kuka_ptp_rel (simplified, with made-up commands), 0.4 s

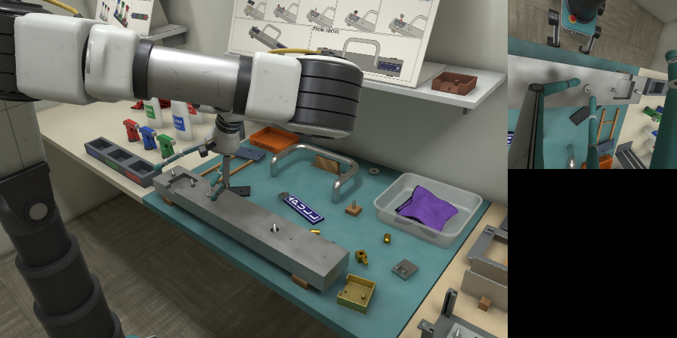R joints 72 54 -102 128 77 -56 3, 392 -74 97, -11 38 -92, 36 88 32, 117, tips 0 -35 201, 120 69 177, -18 12 201. Torso joints 452. Base. Camera -151 -769 672, 61 59 -52, 66 -75 -8

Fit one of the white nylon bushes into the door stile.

PTP_REL {A1 0.01, A2 0.05, A3 0.09, A4 0.06, A5 0.05, A6 -0.09, A7 0.00}
GRIP(107.7)
SET_thumb({thumb_x 0.0, thumb_y 11.9, thumb_z -1.2})
SET_middle({middle_x -0.8, middle_y 0.1, middle_z -0.9})
